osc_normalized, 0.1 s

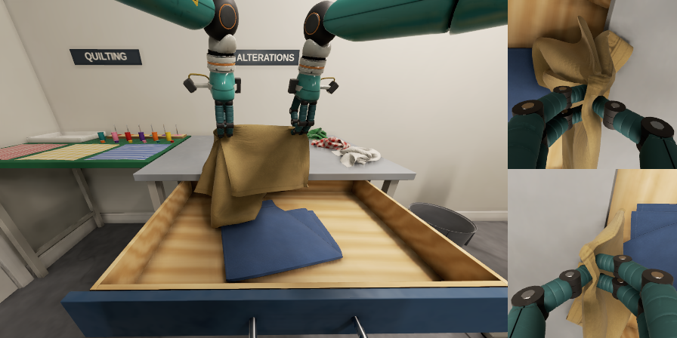R 701 -127 915, 29 6 -95, -93 -21 -30, 0, tips 0 -7 142, 12 10 145, -12 9 145. L 663 79 916, 29 7 -95, 93 20 30, 0, tips 0 7 142, 12 -9 145, -12 -8 145. Base. Head 0 23. Camera 195 0 1001, 92 0 -39, 0 -100 0

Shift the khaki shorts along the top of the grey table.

[0.009, 0.007, 0.087, 0.014, -0.055, -0.028, 1.00, 0.000, 0.000, 0.000, 0.000, 0.000, 0.000, 0.000, 0.000, 0.000, 0.022, 0.012, 0.086, 0.014, -0.055, -0.014, 1.00, 0.000, 0.000, 0.000, 0.000, 0.000, 0.000, 0.000, 0.000, 0.000, 0.000, 0.000, 0.000, 0.000, 0.000]
